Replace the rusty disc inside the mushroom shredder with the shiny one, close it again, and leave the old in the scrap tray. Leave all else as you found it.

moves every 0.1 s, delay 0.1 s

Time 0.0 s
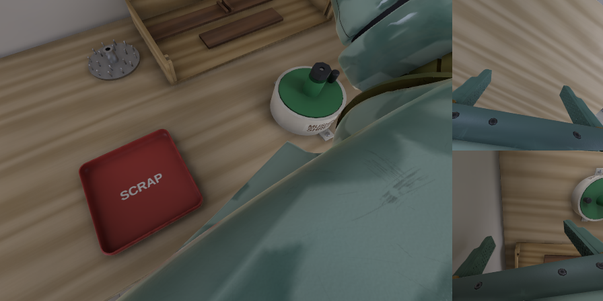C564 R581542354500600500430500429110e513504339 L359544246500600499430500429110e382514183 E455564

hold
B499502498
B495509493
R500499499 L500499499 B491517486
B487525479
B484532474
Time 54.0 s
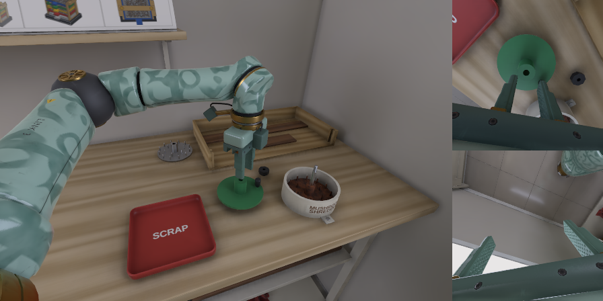C533 R629553160500600500420500560110e605515226 L513584353500600500557500582033e444531338 E537533

L544482499
L547484499
L548487499
L547491499
L545495499
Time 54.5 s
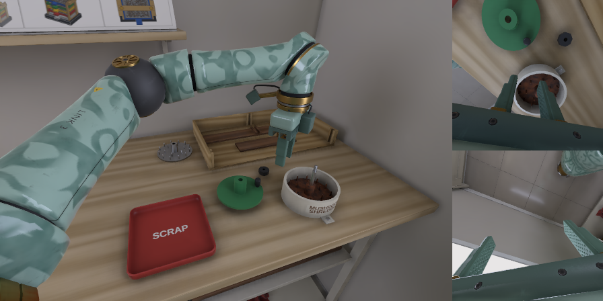C533 R629553160500600500420500560110e605515226 L537575352499600499557501582033e471526333 E537533

L538497500
L527499500
L514500500
hold
L500500500
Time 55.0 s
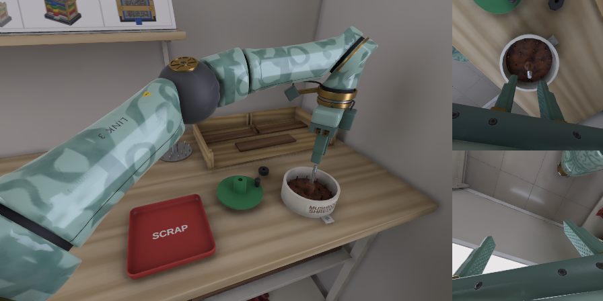C533 R629553160500600500420500560110e605515226 L552574352500600499557501582033e485527327 E537533

L500500500
hold
hold
L499508500
L500521500
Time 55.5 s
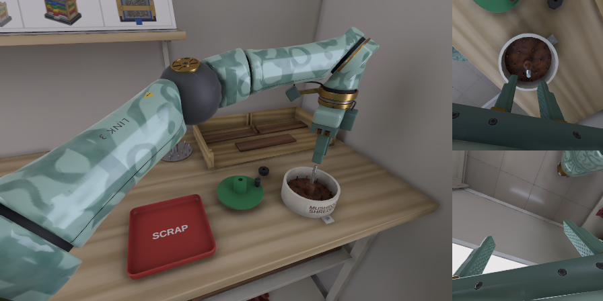C533 R629553160500600500420500560110e605515226 L553576352500600500557500582033e485528328 E537533

L500530500
L500532500
L500532500
L499532500
L499528500
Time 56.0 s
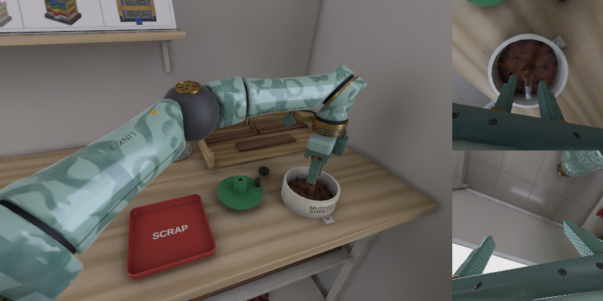C533 R629553160500600500420500560110e605515226 L553593352500600500557500582033e484538330 E537533

L500521500
L500512499
hold
hold
L500499500500500500467
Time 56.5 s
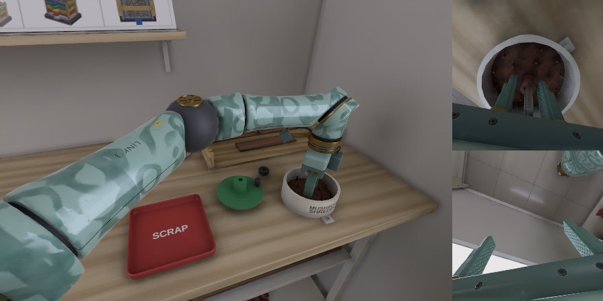C533 R629553160500600500420500560110e605515226 L553600352500600500557500582033e484541330 E537533

hold
hold
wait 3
L499487500
L499474499
L499467499
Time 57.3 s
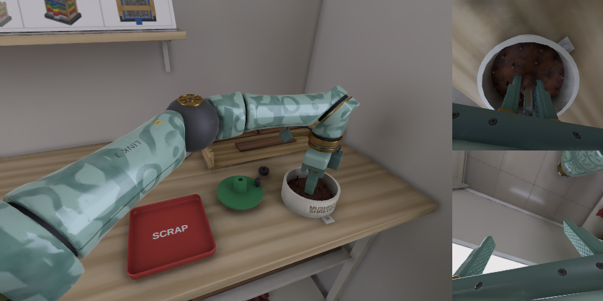C533 R629553160500600500420500560110e605515226 L553596352500600500557500582021e484538330 E537533

L500465499
L500463499
L499463499
L497465499
L495468498
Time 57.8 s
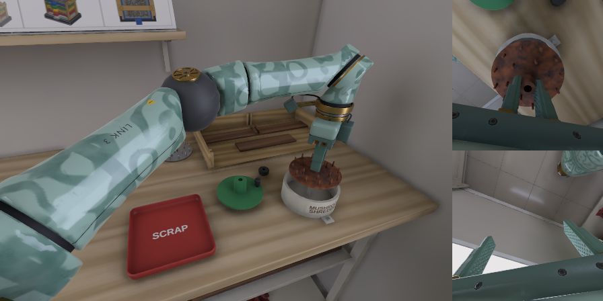C533 R629553160500600500420500560110e605515226 L553577352500600500557500582021e485527327 E537533

L485478495
L473489491
L461497488
L453501486
L451505484
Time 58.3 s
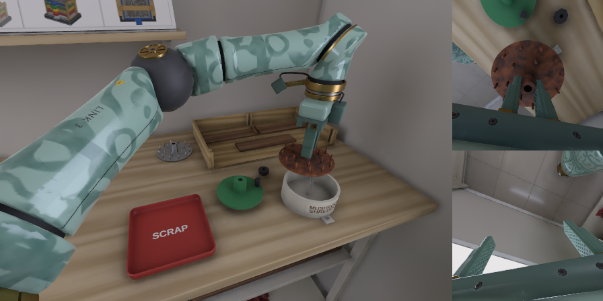C533 R629553160500600500420500560110e605515226 L539570348500600500557500582021e465523334 E537533

L451507484
L450509484
L450511484
L450512484
L450512484
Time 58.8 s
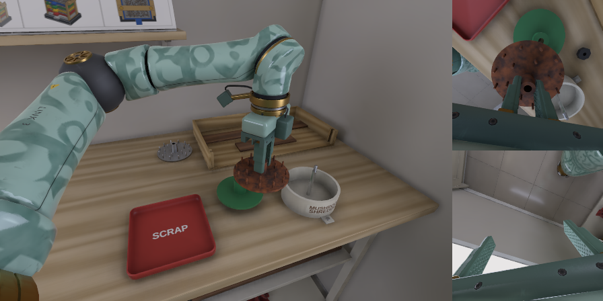C533 R629553160500600500420500560110e605515226 L515574341500600500557500582021e443527337 E537533

L451511484
L451511484
L451513484500500500500
L451515484
L454517485
